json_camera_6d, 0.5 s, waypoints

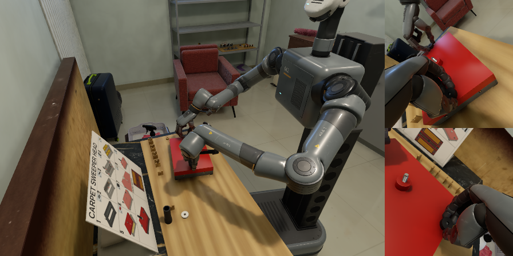R -34 38 1149, 3 83 56, -94 21 -27, 14, tips 10 31 122, 25 63 125, 6 61 124, -14 43 56. L 4 165 961, 2 83 56, 13 55 -83, 15, tips 16 -33 123, 25 -67 124, 6 -63 125, -14 -43 56. Base. Camera 748, -3 -83 -56
{"right": {"position": [-0.034, 0.038, 1.149], "rotation": [0.342, 0.518, -0.784, -0.939, 0.214, -0.268], "gripper": 0.014, "thumb": [0.010, 0.031, 0.122], "index": [0.025, 0.063, 0.125], "middle": [0.006, 0.061, 0.124], "ring": [-0.014, 0.043, 0.056]}, "left": {"position": [0.004, 0.165, 0.961], "rotation": [0.991, -0.089, 0.097, 0.130, 0.549, -0.826], "gripper": 0.015, "thumb": [0.016, -0.033, 0.123], "index": [0.025, -0.067, 0.124], "middle": [0.006, -0.063, 0.125], "ring": [-0.014, -0.043, 0.056]}, "base": [0.000, 0.000, 0.000]}

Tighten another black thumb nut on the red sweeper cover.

{"right": {"position": [-0.035, 0.036, 1.148], "rotation": [0.335, 0.521, -0.785, -0.942, 0.211, -0.261], "gripper": 0.030, "thumb": [0.013, 0.022, 0.123], "index": [0.026, 0.071, 0.124], "middle": [0.006, 0.070, 0.124], "ring": [-0.014, 0.042, 0.060]}, "left": {"position": [0.005, 0.163, 0.959], "rotation": [0.991, -0.090, 0.097, 0.130, 0.549, -0.826], "gripper": 0.033, "thumb": [0.017, -0.022, 0.123], "index": [0.027, -0.076, 0.124], "middle": [0.006, -0.073, 0.125], "ring": [-0.014, -0.042, 0.060]}, "base": [0.000, 0.000, 0.000]}
